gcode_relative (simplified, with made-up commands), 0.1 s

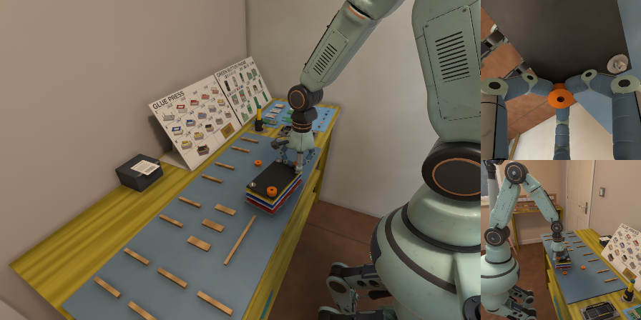R 323 -98 89, 0 -1 -100, 36 -93 1, 21, tips 0 -18 131, 17 4 131, -15 11 131. Base. Camera 160 536 575, 43 -70 -58, -87 -49 -5

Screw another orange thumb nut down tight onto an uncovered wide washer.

G91 G1 X0.0 Y0.0 Z0.0 A0.0 B0.0 C0.0 S6.4
